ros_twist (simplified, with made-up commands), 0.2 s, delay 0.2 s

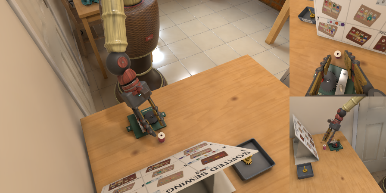R 745 -406 82, 59 5 -81, 9 -100 0, 44. Camera 1016 -604 714, -52 32 -79, 62 78 -9

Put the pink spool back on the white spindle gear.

twist: {linear: {x: 0.050, y: 0.005, z: -0.088}, angular: {x: 0.00, y: 0.00, z: 0.00}}
gripper: {position: 0.041}
